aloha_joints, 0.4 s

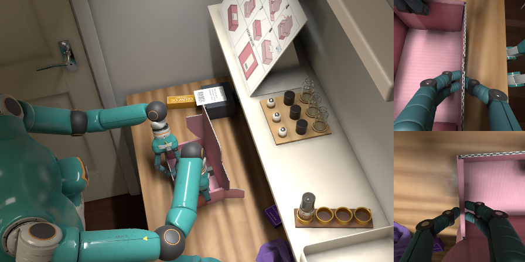R joints 72 29 -61 78 61 -91 -24, 524 -77 72, 11 -6 -99, 12 99 -5, 4, tips 0 -5 144, 12 16 146, -12 16 146. L joints 41 23 -20 87 60 -94 28, 462 77 40, -6 -50 -87, -99 13 -1, 0, tips 0 11 143, 12 -3 145, -12 -3 143. Torso joints 480. Base. Camera 208 -948 1595, 21 58 -79, 91 -40 -6
[0.709, 0.394, -0.353, 1.520, 1.050, -1.639, 0.495, 0.00, 0.000, 0.011, 0.143, 0.012, -0.003, 0.145, -0.012, -0.003, 0.143, 1.258, 0.509, -1.061, 1.369, 1.060, -1.580, -0.416, 0.03, 0.000, -0.005, 0.144, 0.012, 0.016, 0.146, -0.012, 0.016, 0.146, 0.480, 0.000, 0.000, 0.000]

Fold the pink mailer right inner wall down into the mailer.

[0.701, 0.391, -0.364, 1.499, 1.035, -1.627, 0.484, 0.00, 0.000, -0.010, 0.132, 0.012, 0.014, 0.137, -0.012, 0.011, 0.137, 1.163, 0.601, -0.962, 1.466, 1.107, -1.447, -0.456, 0.00, 0.000, 0.014, 0.132, 0.012, -0.003, 0.138, -0.012, -0.004, 0.138, 0.480, 0.000, 0.000, 0.000]
